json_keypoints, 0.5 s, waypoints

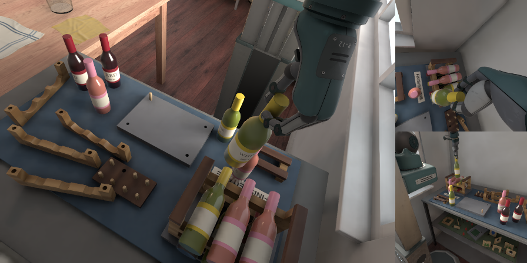R 582 115 1197, -23 -31 -92, 77 51 -37, 15, tips 15 26 124, 24 60 126, 6 53 124. Base. Camera 839 97 1427, -56 -19 -81, -49 86 13
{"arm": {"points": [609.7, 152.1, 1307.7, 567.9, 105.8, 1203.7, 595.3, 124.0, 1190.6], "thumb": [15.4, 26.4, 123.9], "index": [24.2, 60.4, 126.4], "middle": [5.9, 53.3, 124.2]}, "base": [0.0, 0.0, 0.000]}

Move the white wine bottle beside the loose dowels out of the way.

{"arm": {"points": [543.2, 244.2, 1311.2, 512.8, 220.9, 1197.0, 530.1, 230.9, 1192.2], "thumb": [17.0, 44.6, 118.9], "index": [20.5, 42.0, 119.2], "middle": [5.8, 47.7, 121.3]}}
